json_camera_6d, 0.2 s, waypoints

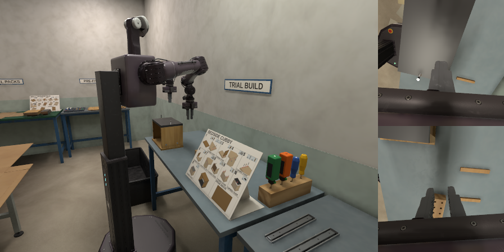R 7 -63 1481, 0 97 24, 82 -14 55, 22. L -160 -208 1611, 0 97 24, 82 -14 56, 0. Base. Camera 556, 0 -97 -24
{"right": {"position": [0.007, -0.063, 1.481], "rotation": [-0.571, -0.199, 0.797, 0.821, -0.139, 0.554], "gripper": 0.022}, "left": {"position": [-0.160, -0.208, 1.611], "rotation": [-0.576, -0.200, 0.792, 0.817, -0.137, 0.560], "gripper": 0.000}, "base": [0.000, 0.000, 0.000]}

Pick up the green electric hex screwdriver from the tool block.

{"right": {"position": [0.006, -0.063, 1.480], "rotation": [-0.571, -0.200, 0.796, 0.821, -0.139, 0.554], "gripper": 0.022}, "left": {"position": [-0.160, -0.208, 1.610], "rotation": [-0.576, -0.202, 0.792, 0.817, -0.139, 0.559], "gripper": 0.000}, "base": [-0.008, -0.050, -0.082]}
